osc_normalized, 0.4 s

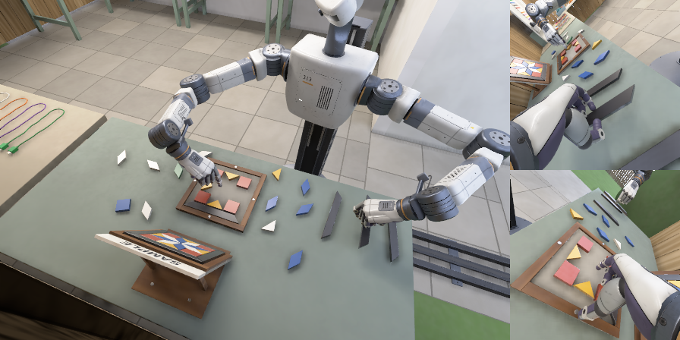R 593 -185 49, 0 -1 -100, -21 98 -1, 62, tips 15 -5 124, 15 100 125, 6 44 75, -10 40 66, -22 39 60. L 443 346 50, 0 0 -100, -18 98 0, 10, tips 18 -29 107, 18 -63 109, 6 -45 63, -10 -42 56, -22 -42 51. Base. Camera 972 234 786, -54 -31 -78, -53 85 3

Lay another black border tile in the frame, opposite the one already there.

[0.173, -0.101, -0.007, 0.004, -0.001, -0.472, 0.33, 0.001, 0.102, -0.104, 0.000, -0.110, -0.107, 0.000, 0.000, 0.000, 0.000, 0.000, 0.000, 0.000, 0.000, 0.000, 0.044, -0.438, 0.028, -0.003, 0.001, -0.352, 1.00, 0.000, 0.000, 0.000, 0.000, 0.000, 0.000, 0.000, 0.000, 0.000, 0.000, 0.000, 0.000, 0.000, 0.000, 0.000, 0.000, 0.000, 0.000]
